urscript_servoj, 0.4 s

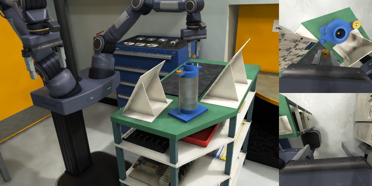R joints 11 -3 -5 90 -20 87 -16, 344 -401 1217, 0 0 -100, 0 -100 0, 110. L joints -6 48 4 46 -23 90 140, 619 200 1132, -1 0 -100, -76 -65 1, 27. Torso joints 588. Base. Camera 1024 -864 1453, -52 75 -42, 84 54 -7
servoj([0.1980, -0.0548, -0.0862, 1.5784, -0.3407, 1.5181, -0.2823]) # right
rq_move(0) # right
servoj([-0.1086, 0.8438, 0.0649, 0.7956, -0.3949, 1.5682, 2.4513]) # left
rq_move(193) # left
set_torso([0.588])
set_base([0.000, 0.000, 0.0000])

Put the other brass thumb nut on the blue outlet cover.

servoj([0.1983, -0.0556, -0.0866, 1.5787, -0.3400, 1.5189, -0.2832]) # right
servoj([-0.1288, 0.9175, 0.0399, 0.6759, -0.3805, 1.6007, 2.5607]) # left
rq_move(255) # left
set_base([0.000, 0.000, 0.0001])
